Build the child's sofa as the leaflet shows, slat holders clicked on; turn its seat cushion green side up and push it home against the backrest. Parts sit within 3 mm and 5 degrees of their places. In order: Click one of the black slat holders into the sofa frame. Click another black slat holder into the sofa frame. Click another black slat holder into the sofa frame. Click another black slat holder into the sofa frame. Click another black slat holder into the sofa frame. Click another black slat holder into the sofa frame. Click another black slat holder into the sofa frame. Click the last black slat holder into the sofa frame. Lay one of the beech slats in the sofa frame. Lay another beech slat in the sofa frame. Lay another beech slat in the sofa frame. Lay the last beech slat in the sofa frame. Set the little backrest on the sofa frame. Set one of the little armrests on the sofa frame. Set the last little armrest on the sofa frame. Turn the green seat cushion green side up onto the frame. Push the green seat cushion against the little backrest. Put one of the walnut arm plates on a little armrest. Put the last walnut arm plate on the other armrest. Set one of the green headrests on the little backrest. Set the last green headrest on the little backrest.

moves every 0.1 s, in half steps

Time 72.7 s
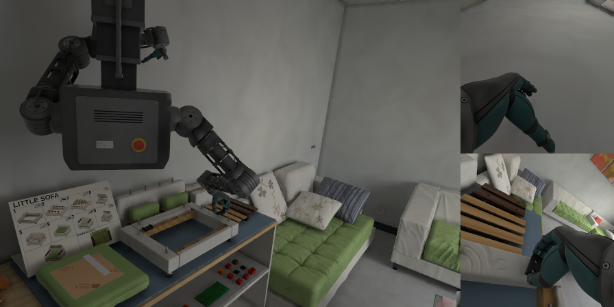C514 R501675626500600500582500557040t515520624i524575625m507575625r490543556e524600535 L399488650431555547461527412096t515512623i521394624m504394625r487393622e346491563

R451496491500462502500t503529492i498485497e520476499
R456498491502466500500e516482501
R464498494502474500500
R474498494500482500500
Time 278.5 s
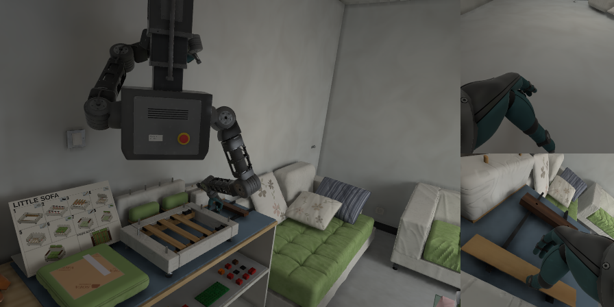C514 R492700665487598487564518574046t515516625i524577626m506577625r490540566e531620579 L433488690432555548460527412096t515512623i521394624m504394625r487393622e379491604

R493518491
R495514492
R496510494
R496512494500502500500e500500502
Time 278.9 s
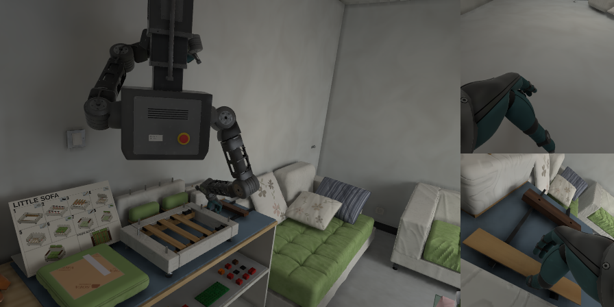C514 R491703663487598487564518574046t515516625i524577626m506577625r490540566e529620579 L433488690432555548460527412096t515512623i521394624m504394625r487393622e379491604

R494514494
R498510500
R504506504
R511500513
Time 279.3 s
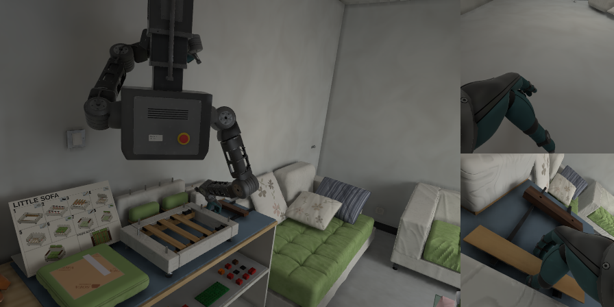C514 R491705663487598488565518574047t515516625i524577626m506577625r490540566e529620579 L433488689432555548460527412096t515512623i521394624m504394625r487393622e379491604

R515500517
R517498521
R518498523
R517490521
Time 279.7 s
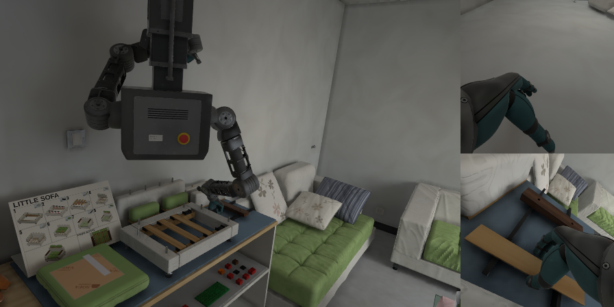C514 R494705667487598488565518574047t515516625i524577626m506577625r490540566e530620582 L433488689432555548460527412096t515512623i521394624m504394625r487393622e379491604

R511484515502500498500
R504476504504498496500
R498476496509496493500
R493478491513494487500
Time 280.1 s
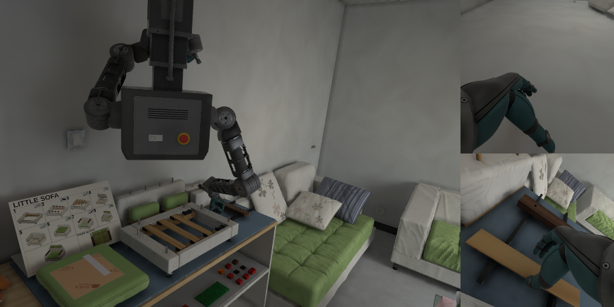C514 R495701669490599490565514575047t515516625i524577626m506577625r490540566e531619581 L433488690432555548460527412096t515512623i521394624m504394625r487393622e379491604

R487486489515494485500
R487494489513494487500
R493498491511496491500
R496498496
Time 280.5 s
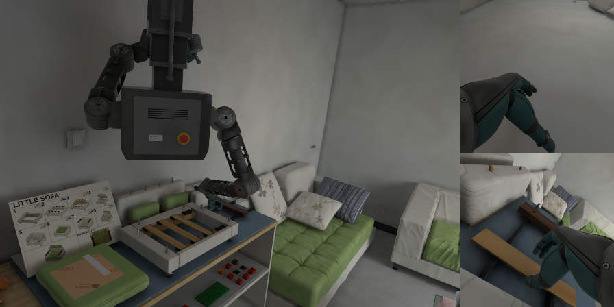C514 R493699667499600499562501578046t515516625i524577626m506577625r490540566e531620578 L433488689432555548460527412096t515512623i521394624m504394625r487393622e379491604

hold
hold
hold
hold
R500516498500504500500
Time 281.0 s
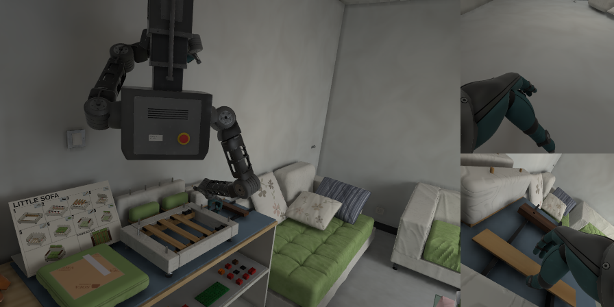C514 R493699667499600500562500578046t515516625i524577626m506577625r490540566e531620578 L433488690432555548460527412096t515512623i521394624m504394625r487393622e379491604

R502530498500508500500
R500534498
R502526500
R500514500
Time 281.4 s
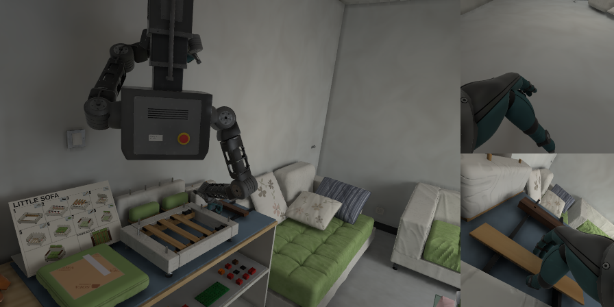C514 R494705667499600500565500576046t515516625i524577626m506577625r490540566e528621578 L433488690432555548460527412096t515512623i521394624m504394625r487393622e379491604

hold
hold
Rt500506500i500494500m500495500
Rt500510500
Rt500505500i500494500m500495500
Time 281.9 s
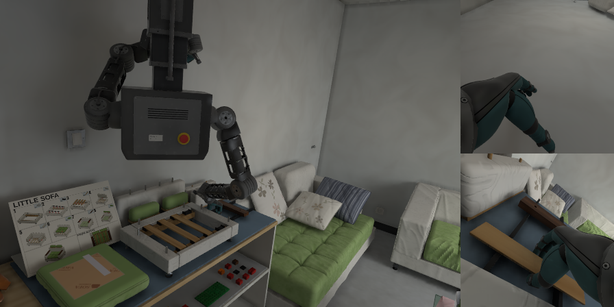C514 R493705667499600500565500576042t515518625i524575626m506575625r490540566e527621578 L433488690432555548460527412096t515512623i521394624m504394625r487393622e379491604

Rt500505500i500494500m500495500
Rt500501499i499498499m500499499
Rt501517496i499491498m500493498r500500498
Rt503532490i498485496m499487495r500500497
Rt504539484i498481494m499483493
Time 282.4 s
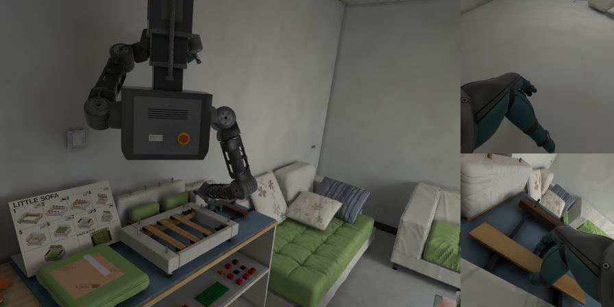C514 R493705667499600500565500576033t515523624i524571626m506571625r490540565e527621578 L433488689432555548460527412096t515512623i521394624m504394625r487393622e379491604

R500500500t504537485m499483493r500500497
Rt504536486i497480494r500500497
Rt504533488m500483494
Rt503531489i498482495m500484495r500500497
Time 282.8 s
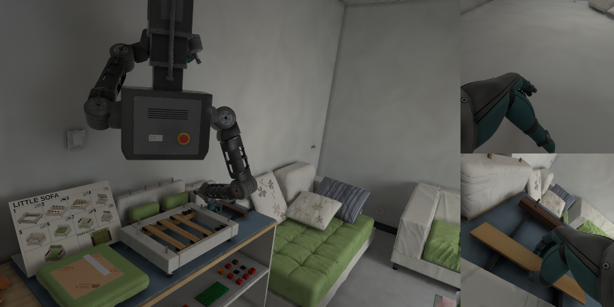C514 R493705667499600500565500576032t515524624i523571625m506571625r490540561e527621578 L433488690432555548460527412096t515512623i521394624m504394625r487393622e379491604

Rt503528491i499484496m500486496
Rt502525492i499485496m499488496r500501497
R500496500t502522494i499487497m499489497r500501497
R500486500t502520495i498488498m499490497e510496503
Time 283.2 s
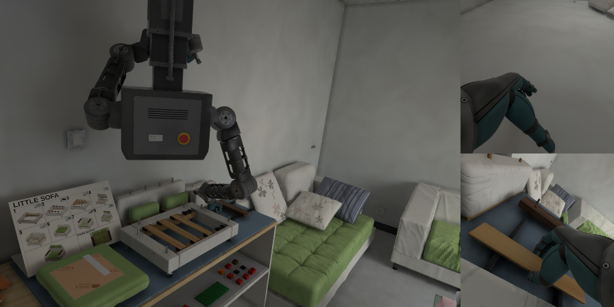C514 R493705667499600500565500576032t515524624i524571625m506571625r490541558e527621578 L433488690432555548460527412096t515512623i521394624m504394625r487393622e379491604

R500470498r500501498e516494499
R500450494t502520495i498489498e521492491
R497430488500500498500t502520495m500491497r500501499e523488484
R495414482r500501500e527484480
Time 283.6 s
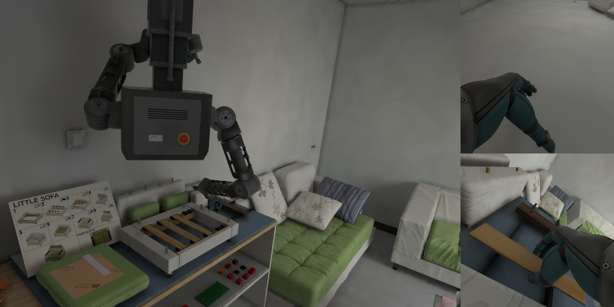C514 R493698666499600500565500576033t515523624i523571626m506571625r490542556e531619577 L432488690432555548460527412096t515512623i521394624m504394625r487393622e379491604

R494410472502500498500
R493414457502500498500
R486426441504500496500
R481440427504498494500
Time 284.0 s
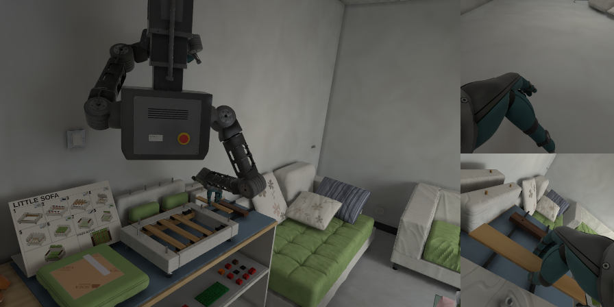C514 R492678657501600503565497576033t515523624i523571626m507571625r490543556e536616570 L433488690432555548460527412096t515512623i521394624m504394625r487393622e379491604

R478458412504498494500e519478449
R478474402506498494500
R477490400506498494500
R475504398506498494500
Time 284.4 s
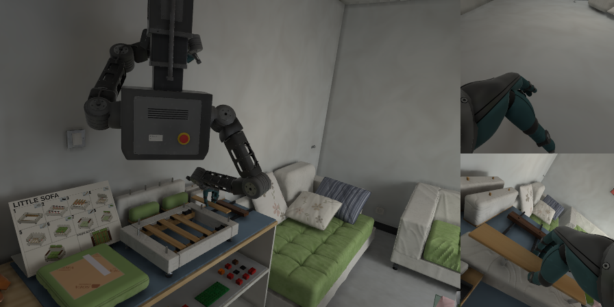C514 R487672639505600507563491577033t515523624i523571626m507571625r490543556e539611558 L433488690432555548460527412096t515512623i521394624m504394625r487393622e379491604

R476512408506498494500e501482454
R481518425504498496500
R488518447502498496500
R492516467
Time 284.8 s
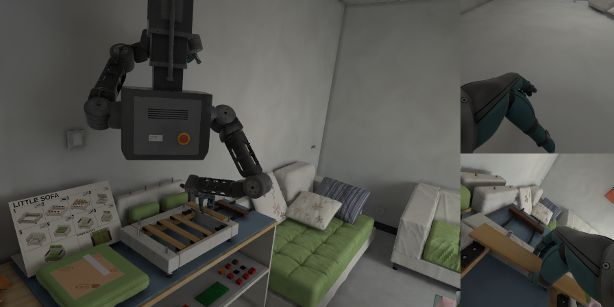C514 R484675623508599510562487577033t515523624i523571626m507571625r490543556e539608551 L433488690432555548460527412096t515512623i521394624m504394625r487393622e379491604

R495510484
R498506494500500500500
hold
hold
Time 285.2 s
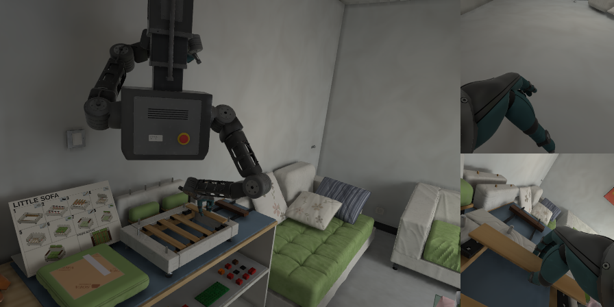C514 R483677621508599511562486577033t515523624i523571626m507571625r490543556e539608550 L433488689432555548460527412096t515512623i521394624m504394625r487393622e379491604

hold
R494506500502500500500
R486514497504500502500
R484522497
R490526497
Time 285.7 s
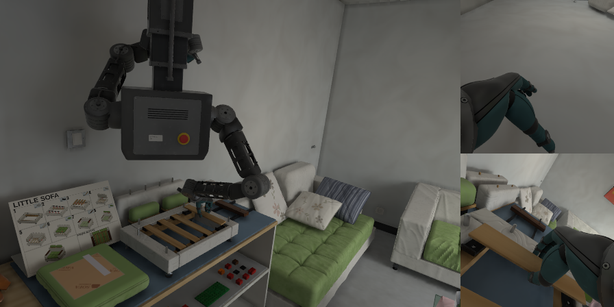C514 R481679620508599512562486577033t515523624i523571626m507571625r490543556e537609549 L433488689432555548460527412096t515512623i521394624m504394625r487393622e379491604

R496522500
R498518500
R498514498
R496512496
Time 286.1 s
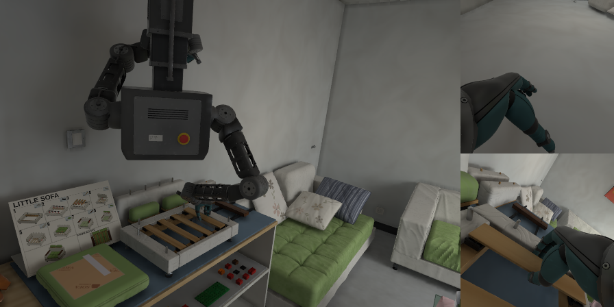C514 R481683620508599512562486577033t515523624i523571626m507571625r490543556e536610550 L433488690432555548460527412096t515512623i521394624m504394625r487393622e379491604

R498510496496500504500
R500508500489500509500
R504508502485500513500
R502506502485500513500
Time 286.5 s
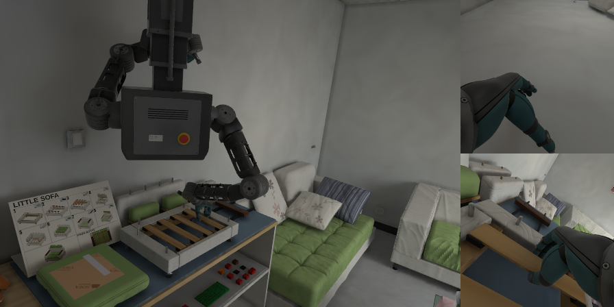C514 R480685620502600506563493578033t515523624i523571626m507571625r490543556e537610550 L433488690432555548460527412096t515512623i521394624m504394625r487393622e379491604

R502504502489500507500t502521494i499488497m499490497
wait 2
Rt502517496i499491498m500492498
R500500500t501506499i500497499m500497499
Rt500499500i500501500m500501500
Rt500497500i500503500m500503500
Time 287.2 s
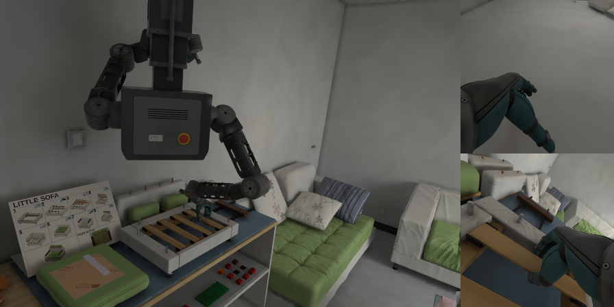C514 R480686620499600502563499578035t515522624i524571626m506572625r490543556e537609550 L433488690432555548460527412096t515512623i521394624m504394625r487393622e379491604

Rt500495500i500505500m500505500
Rt500494500i500507500m500507500r500498504
Ri500505500m500504500r500499505
Rt500498500i500502500r500499505
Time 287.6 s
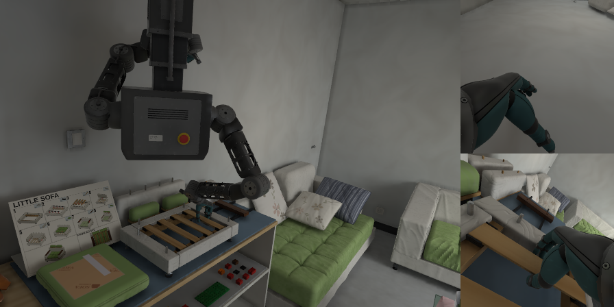C514 R480686620499600502563499578047t515516624i524578626m506578625r490541559e537609550 L433488690432555548460527412096t515512623i521394624m504394625r487393622e379491604

Rm500499500r500499506
R500494500i500499500r500499505e506498506
R500486500
R498474506500498500500
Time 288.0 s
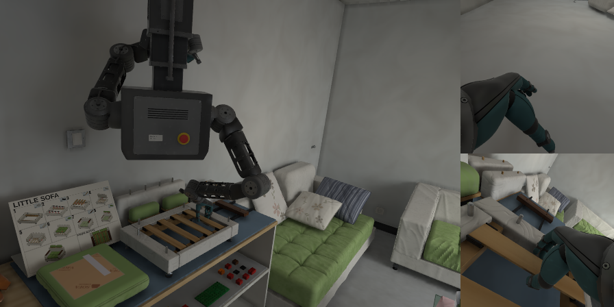C514 R480685620499600502563499578047t515516624i524578626m506577625r490540565e538609551 L433488689432555548460527412096t515512623i521394624m504394625r487393622e379491604

R495464516500494500500
R492456532500486500500
R487452549500478500500
R480456565500472500500
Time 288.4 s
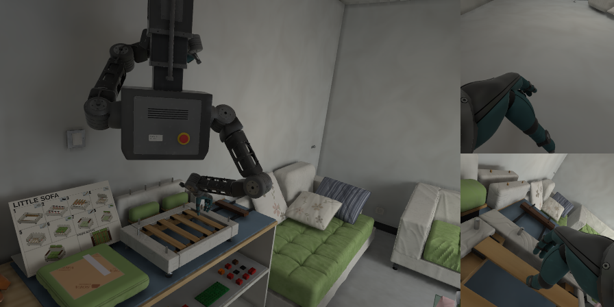C514 R479676626499600502556499583047t515516624i524578626m506577625r490540566e540609554 L433488690432555548460527412096t515512623i521394624m504394625r487393622e379491604

R475462578500468500500e516514565
R474468586500464500500
R474468590500462500500
R474470590500460500500
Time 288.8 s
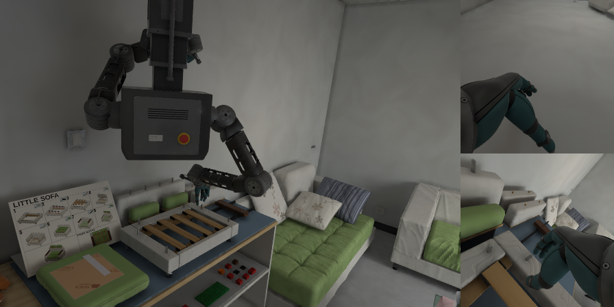C514 R473669642499600501534499594047t515516624i524578626m506577625r490540566e542612568 L433488690432555548460527412096t515512623i521394624m504394625r487393622e379491604

R472472588500462500500
R474472590500462502500e508498583
R472470588500462502500e508494585
R476470591500462500500
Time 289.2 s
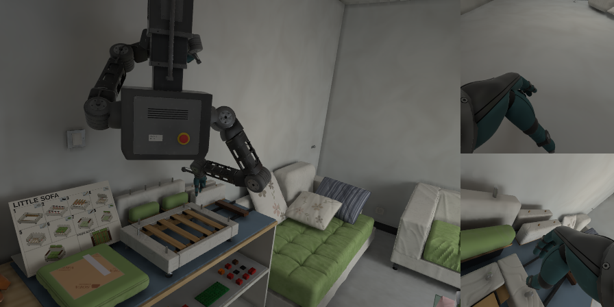C514 R468663660499600501508499600047t515516624i524578626m506577625r490540566e543612584 L433488689432555548460527412096t515512623i521394624m504394625r487393622e379491604

R472470588500462500500
R472472588500462502500
R474472588500462502500
R474472588500462500500
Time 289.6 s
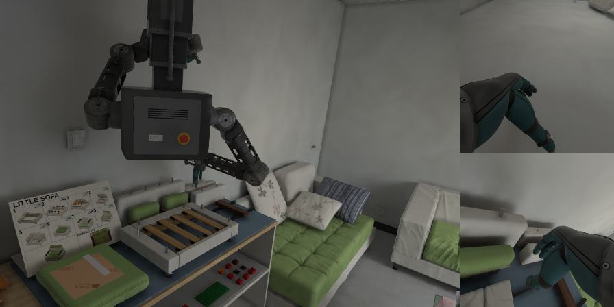C514 R462658678499600500481500598047t515516624i524578626m506577625r490540566e542610600 L433488689432555548460527412096t515512623i521394624m504394625r487393622e379491604

R472470588502462500500
R472470588500462500500
R474472588500462502500
R474472582500464502500
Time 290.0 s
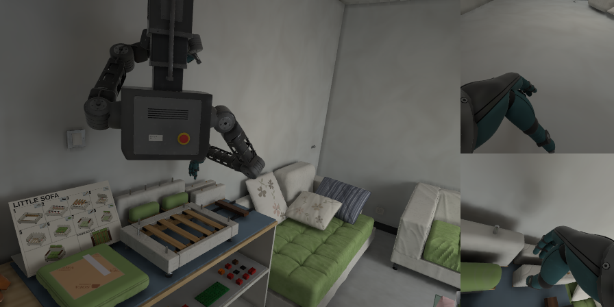C514 R457652696500600500456500590047t515516624i524578626m506577625r490540566e538607615 L433488689432555548460527412096t515512623i521394624m504394625r487393622e379491604

R477476571502468502500
R482482555500476500500
R489488539500484500500
R493492522500490500500
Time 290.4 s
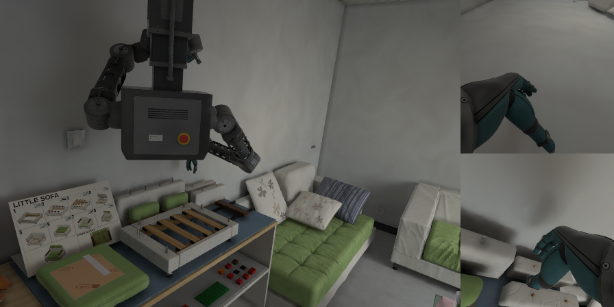C514 R453648708500600500441500580047t515516624i524578626m506577625r490540566e533603625 L433488690432555548460527412096t515512623i521394624m504394625r487393622e379491604

R497496508
hold
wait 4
Ri500501500
Rt500494501i499508501m500505501r500499505
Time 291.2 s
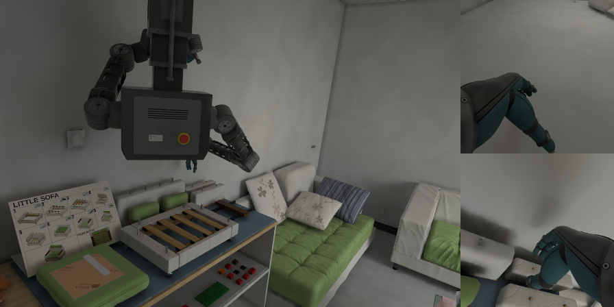C514 R453647709499600500439499579047t515516624i524578626m506577625r490540566e533603626 L433488690432555548460527412096t515512623i521394624m504394625r487393622e379491604

Rt500484501i498518501m499514501r499502527
Rt500476499i498524498m498523500r497528551
Rt500478498i498517498m498524499r496557550
Ri499512497r498559530
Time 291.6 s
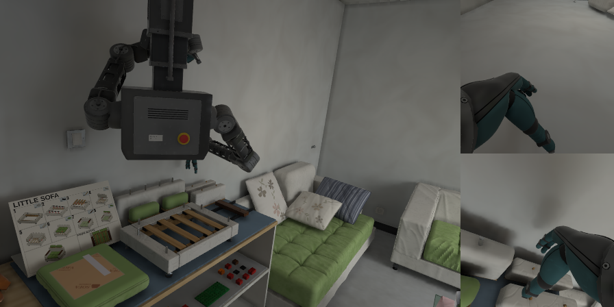C514 R453647709499600500439499579084t515498625i522598626m505595626r488550606e533603626 L433488690432555548460527412096t515512623i521394624m504394625r487393622e379491604

Ri499505499r500536508
Rr501517498
Rr500510498
B499502500
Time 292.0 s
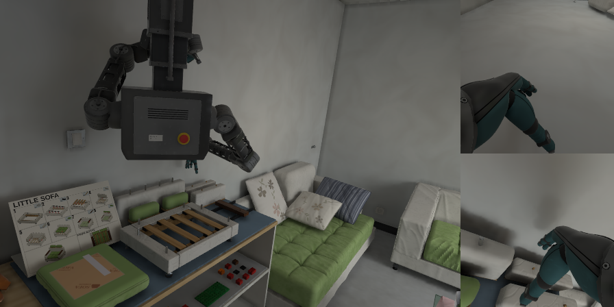C514 R453647709499600500439499579096t515488623i521606624m504606625r487603622e533603626 L433488690432555548460527412096t515512623i521394624m504394625r487393622e379491604

B495507500
B489516500
B482527500
B475537500
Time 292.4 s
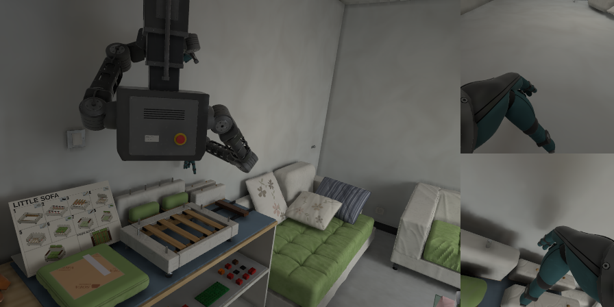C514 R449647704500600500439499579096t515488623i521606624m504606625r487607622e528603621 L428488684432555548460527412096t515512623i521394624m504394625r487393622e375491599

B470545500
B466552500
B463556500
B461558500
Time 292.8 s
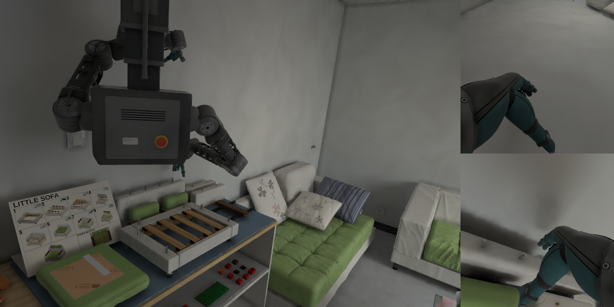C514 R433647685499600500439499579096t515488623i521606624m504606625r487607622e513603602 L413488666432555548460527412096t515512623i521394624m504394625r487393622e360491580

R500502498 B461558499
B462556499
B465552500
B469546500
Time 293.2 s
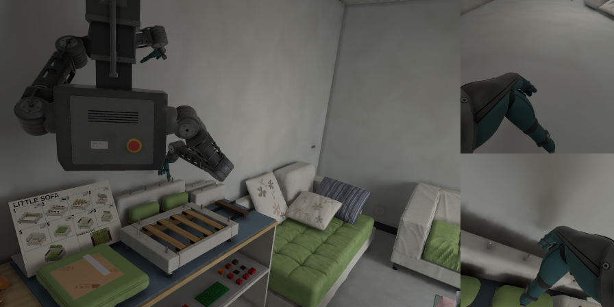C514 R417647663499600500439500579096t515488623i521606624m504606625r487607622e496603581 L396488644432555548460527413096t515512623i521394624m504394625r487393622e343491559

B475538500
B481528500
B488518500
B494508500
